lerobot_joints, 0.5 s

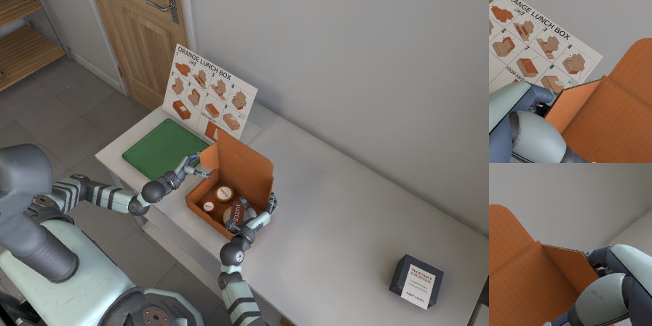R joints 40 50 102 120 -48 40 -55, 557 -131 190, 69 72 -8, 72 -69 0, 81, tips 13 -10 103, 18 88 104, 4 90 105, -11 90 102. L joints 33 36 110 119 -54 45 -74, 552 79 188, 71 -70 -11, -70 -71 0, 81, tips 13 11 103, 17 -87 105, 3 -90 106, -11 -90 103. Torso joints 681. Base. Camera 111 -450 1166, 44 37 -82, 64 -77 0
{"right_j1.pos": 40.4, "right_j2.pos": 50.4, "right_j3.pos": 102.3, "right_j4.pos": 119.6, "right_j5.pos": -47.9, "right_j6.pos": 40.4, "right_j7.pos": -55.0, "right_grip.pos": 100, "right_thumb_x.pos": 12.9, "right_thumb_y.pos": -10.4, "right_thumb_z.pos": 102.9, "right_index_x.pos": 17.6, "right_index_y.pos": 87.9, "right_index_z.pos": 104.3, "right_middle_x.pos": 3.7, "right_middle_y.pos": 89.7, "right_middle_z.pos": 105.3, "right_ring_x.pos": -10.6, "right_ring_y.pos": 90.0, "right_ring_z.pos": 102.2, "left_j1.pos": 33.1, "left_j2.pos": 36.1, "left_j3.pos": 109.8, "left_j4.pos": 118.9, "left_j5.pos": -54.5, "left_j6.pos": 44.6, "left_j7.pos": -74.3, "left_grip.pos": 100, "left_thumb_x.pos": 12.7, "left_thumb_y.pos": 10.6, "left_thumb_z.pos": 103.2, "left_index_x.pos": 17.0, "left_index_y.pos": -86.8, "left_index_z.pos": 105.0, "left_middle_x.pos": 3.1, "left_middle_y.pos": -89.9, "left_middle_z.pos": 105.5, "left_ring_x.pos": -10.9, "left_ring_y.pos": -89.9, "left_ring_z.pos": 102.5, "t1.pos": 681.3, "forward.pos": 0.0, "left.pos": 0.0, "turn_left.pos": 0.0}

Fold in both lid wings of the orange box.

{"right_j1.pos": 48.6, "right_j2.pos": 60.6, "right_j3.pos": 101.0, "right_j4.pos": 115.7, "right_j5.pos": -21.4, "right_j6.pos": 18.0, "right_j7.pos": -31.8, "right_grip.pos": 100, "right_thumb_x.pos": 13.1, "right_thumb_y.pos": -11.0, "right_thumb_z.pos": 103.4, "right_index_x.pos": 18.3, "right_index_y.pos": 82.2, "right_index_z.pos": 105.6, "right_middle_x.pos": 3.8, "right_middle_y.pos": 89.5, "right_middle_z.pos": 105.4, "right_ring_x.pos": -10.7, "right_ring_y.pos": 89.8, "right_ring_z.pos": 102.3, "left_j1.pos": 41.1, "left_j2.pos": 51.1, "left_j3.pos": 109.7, "left_j4.pos": 117.8, "left_j5.pos": -19.8, "left_j6.pos": 28.0, "left_j7.pos": -40.9, "left_grip.pos": 100, "left_thumb_x.pos": 12.9, "left_thumb_y.pos": 10.4, "left_thumb_z.pos": 103.9, "left_index_x.pos": 17.9, "left_index_y.pos": -85.9, "left_index_z.pos": 105.8, "left_middle_x.pos": 3.2, "left_middle_y.pos": -89.5, "left_middle_z.pos": 105.5, "left_ring_x.pos": -10.8, "left_ring_y.pos": -89.4, "left_ring_z.pos": 102.5, "t1.pos": 680.6, "forward.pos": 0.0, "left.pos": -0.1, "turn_left.pos": 0.0}
